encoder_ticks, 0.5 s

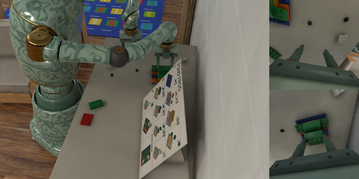R joints 95 -2 -81 54 -141 112 102, 608 19 820, 1 -1 -100, 99 12 1, 56. L joints 99 36 -95 124 113 -103 37, 419 117 813, 0 -1 -100, -99 -11 0, 67. Torso joints 200. Base. Camera 633 -1115 1790, -11 69 -71, 99 16 0
3127,2021,1127,2661,447,3321,3208,56,3178,2463,965,3458,3337,879,2465,67,200,0,0,2048

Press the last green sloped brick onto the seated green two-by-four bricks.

3110,2011,1125,2643,444,3301,3210,46,3177,2464,966,3455,3337,879,2461,67,200,0,0,2048
